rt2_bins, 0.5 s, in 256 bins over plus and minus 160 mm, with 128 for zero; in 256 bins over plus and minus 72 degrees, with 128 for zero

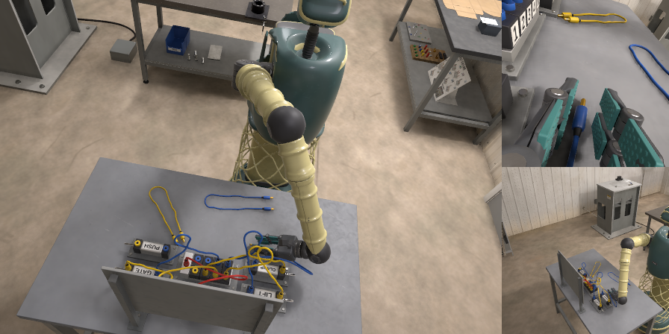R 688 -102 36, -24 -85 -47, -96 27 1, 28. Base. Camera 1301 -244 1299, -61 5 -79, -6 99 11

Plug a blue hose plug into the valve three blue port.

0 128 129 124 128 128 128 238 128 128 128
